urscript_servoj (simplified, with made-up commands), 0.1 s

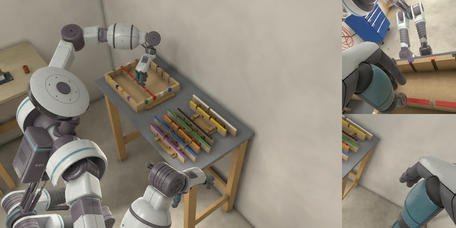R joints -32 68 118 122 102 -98 13, 377 -582 297, 0 0 -100, 100 0 0, 119, tips 21 -14 152, 30 130 154, 6 130 155. L joints 149 46 -113 87 142 -100 -109, 689 248 116, -4 0 -100, 85 52 -3, 16, tips 21 -40 153, 34 -76 155, 9 -76 155. Torso joints 274. Base. Camera -40 -1067 1366, 40 57 -72, 81 -59 -2
right: servoj([-0.5666, 1.1924, 2.0613, 2.1373, 1.7824, -1.7096, 0.2280])
right: rq_move(0)
right: set_thumb([0.021, -0.014, 0.152])
right: set_index([0.030, 0.130, 0.154])
right: set_middle([0.006, 0.130, 0.155])
left: servoj([2.5954, 0.7991, -1.9648, 1.5196, 2.4745, -1.7397, -1.9041])
left: rq_move(221)
left: set_thumb([0.021, -0.040, 0.153])
left: set_index([0.034, -0.076, 0.155])
left: set_middle([0.009, -0.076, 0.155])
set_torso([0.274])
set_base([0.000, 0.000, 0.0000])

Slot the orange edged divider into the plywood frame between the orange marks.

left: servoj([2.5711, 0.8321, -1.9089, 1.5981, 2.4916, -1.5269, -1.6050])
left: rq_move(220)
left: set_index([0.034, -0.077, 0.154])
left: set_middle([0.009, -0.077, 0.154])
set_base([0.000, 0.000, -0.0002])
